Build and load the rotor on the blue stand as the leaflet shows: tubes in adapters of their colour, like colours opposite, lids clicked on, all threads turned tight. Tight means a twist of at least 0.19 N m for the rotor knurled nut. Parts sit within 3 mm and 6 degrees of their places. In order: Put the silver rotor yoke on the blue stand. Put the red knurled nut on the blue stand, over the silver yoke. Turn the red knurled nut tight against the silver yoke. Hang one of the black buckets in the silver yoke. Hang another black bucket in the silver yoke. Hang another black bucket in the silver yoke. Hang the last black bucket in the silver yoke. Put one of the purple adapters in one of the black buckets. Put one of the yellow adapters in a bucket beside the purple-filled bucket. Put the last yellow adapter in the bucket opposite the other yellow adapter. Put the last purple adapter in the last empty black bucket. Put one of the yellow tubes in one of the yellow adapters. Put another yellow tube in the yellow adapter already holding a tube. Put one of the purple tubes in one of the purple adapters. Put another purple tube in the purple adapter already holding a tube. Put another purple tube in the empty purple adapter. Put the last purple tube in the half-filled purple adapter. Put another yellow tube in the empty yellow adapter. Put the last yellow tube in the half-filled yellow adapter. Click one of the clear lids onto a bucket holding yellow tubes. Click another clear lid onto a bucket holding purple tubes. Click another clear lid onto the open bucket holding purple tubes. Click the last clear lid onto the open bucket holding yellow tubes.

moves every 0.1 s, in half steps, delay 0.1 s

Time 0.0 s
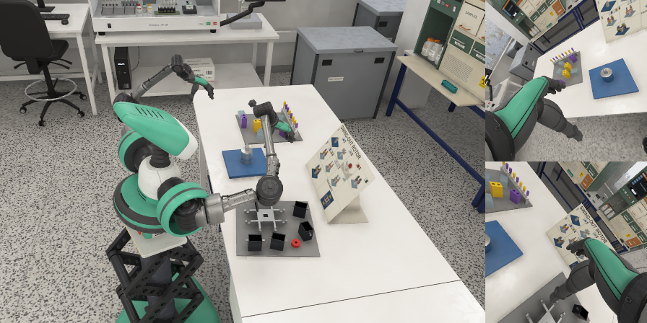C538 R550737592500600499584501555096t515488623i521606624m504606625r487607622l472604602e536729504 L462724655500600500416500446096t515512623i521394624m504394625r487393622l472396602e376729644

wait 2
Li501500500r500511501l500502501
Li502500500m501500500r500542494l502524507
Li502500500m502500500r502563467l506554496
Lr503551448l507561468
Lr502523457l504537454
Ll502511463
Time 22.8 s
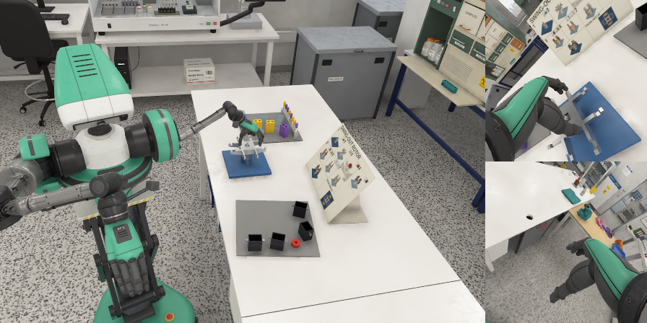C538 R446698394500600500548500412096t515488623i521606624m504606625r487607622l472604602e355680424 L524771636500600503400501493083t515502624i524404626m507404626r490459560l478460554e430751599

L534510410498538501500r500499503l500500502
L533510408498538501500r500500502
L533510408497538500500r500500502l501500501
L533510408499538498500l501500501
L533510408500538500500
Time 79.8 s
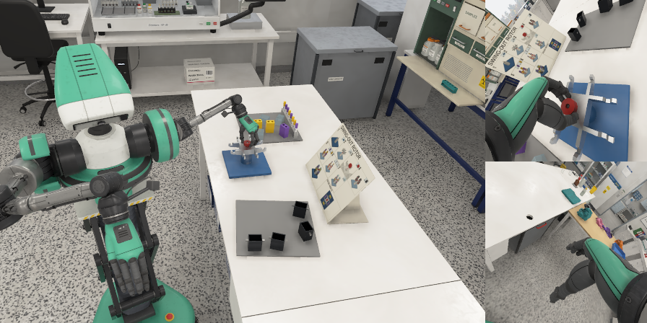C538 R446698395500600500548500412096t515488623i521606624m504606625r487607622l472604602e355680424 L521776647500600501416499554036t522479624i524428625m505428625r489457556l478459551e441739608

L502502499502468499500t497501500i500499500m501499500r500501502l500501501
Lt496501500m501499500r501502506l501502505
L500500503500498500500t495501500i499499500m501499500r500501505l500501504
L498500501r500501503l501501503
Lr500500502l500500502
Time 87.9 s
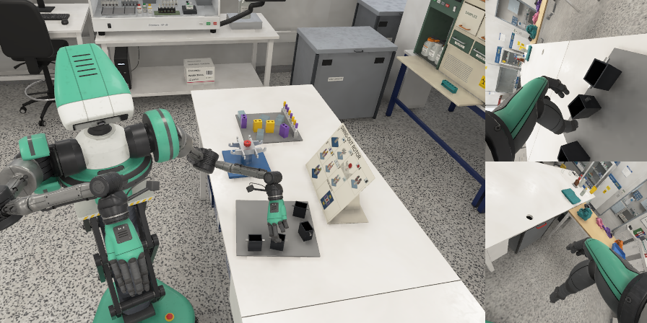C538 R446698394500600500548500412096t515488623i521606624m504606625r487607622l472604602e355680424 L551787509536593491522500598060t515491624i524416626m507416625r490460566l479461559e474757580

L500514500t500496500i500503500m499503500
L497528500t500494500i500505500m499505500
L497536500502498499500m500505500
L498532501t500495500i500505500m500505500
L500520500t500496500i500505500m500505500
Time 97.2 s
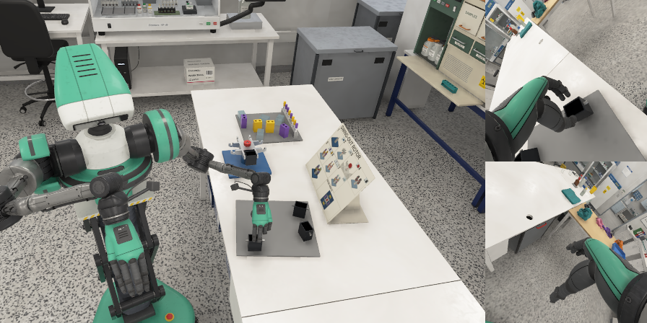C538 R446698394500600500548500412096t515488623i521606624m504606625r487607622l472604602e355680424 L528787506501600500495500600042t515482624i524424625m506424625r490459566l478461559e468758582

hold
hold
hold
L500512500t500504500i500496500m500496500
L500524500
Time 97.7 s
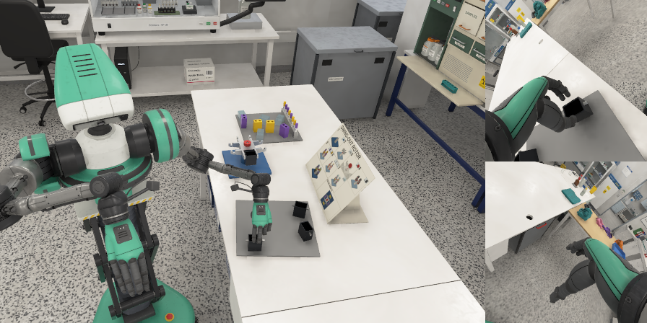C538 R446698394500600500548500412096t515488623i521606624m504606625r487607622l472604602e355680424 L528788506501600500495500600042t515482624i524424625m506424625r490459566l478461559e468758582

L500530500t500504500
L498526501
L498516501
hold
hold
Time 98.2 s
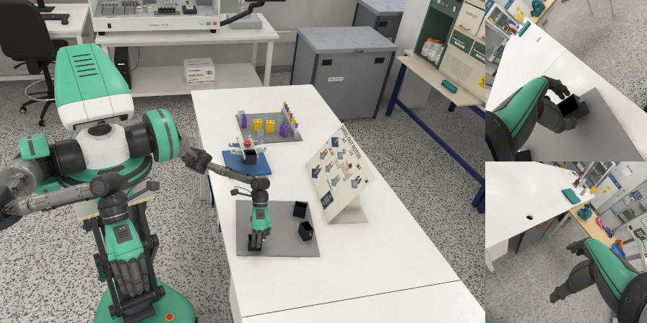C538 R446698394500600500548500412096t515488623i521606624m504606625r487607622l472604602e355680424 L528794506500600500495500600050t515486624i524420625m506421625r490459566l478461559e466759582

hold
hold
hold
L500498500
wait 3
Lt500494500i500505500m500505500
hold
Li500505500m500505500
Lt500496500i500505500m500505500
Lt500496500i500505500m500505500
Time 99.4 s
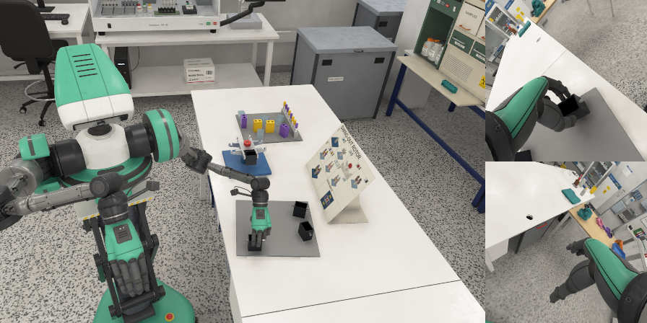C538 R446698394500600500548500412096t515488623i521606624m504606625r487607622l472604602e355680424 L528794506500600500495500600040t515481624i524425625m506426625r490459566l478461559e466759582

Li500505500m500505500
Lt500501500i500506500m500501500
Lt500494499i499503499m500503499r500500499
Lt501486497i499505498m500506498r500500497l501500498
Lt502479495i499507498m500508497
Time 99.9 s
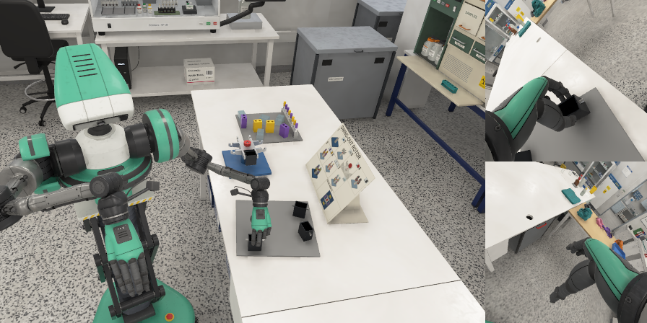C538 R446698394500600500548500412096t515488623i521606624m504606625r487607622l472604602e355680424 L528794506500600500495500600035t515480624i524430625m506430625r490459566l478461559e466759582

L498492507500498500500i499508498r500500497l501499497
L496478517500494500500i499509498m499509497r500500497
L492468540500484500500t501482496i499510498l501500498
L487466573500472500500r500500497l500500498
L481472596500466500500e421502536
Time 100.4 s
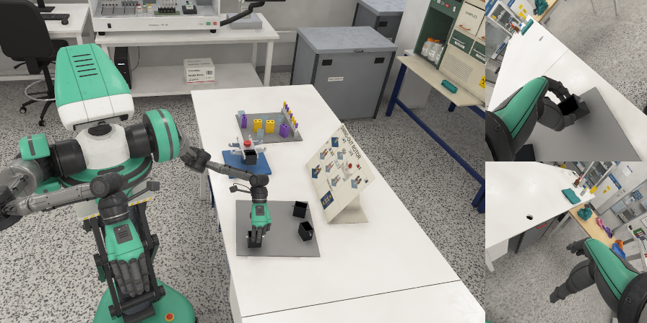C538 R446698394500600500548500412096t515488623i521606624m504606625r487607622l472604602e355680424 L527790510501600500490500599033t515478624i524430625m506430625r490459561l479460556e463759584

L480474605500462500500m500509497r500500497l500500498e415500532
L481476606501462502500e415496526
L481476606501462502500r500499498l500499498
L480476605501462502500
L480476605501462502500
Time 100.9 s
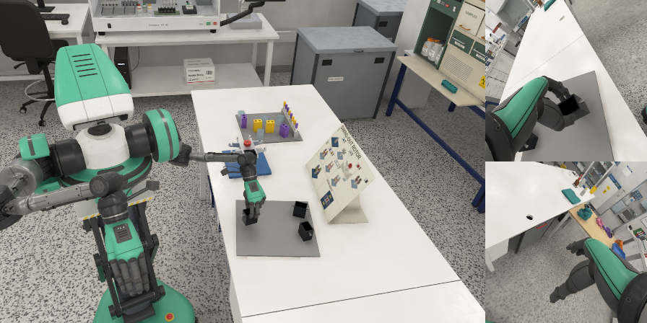C538 R446698394500600500548500412096t515488623i521606624m504606625r487607622l472604602e355680424 L522783536501600500458500591033t515478624i524430625m506430625r490459558l479460553e442758592

L480476605501462502500r499499499l500499499
L481476606500462500500
L481476606500462500500
L482476603501462502500r500499499
L482476603501462502500e448466519
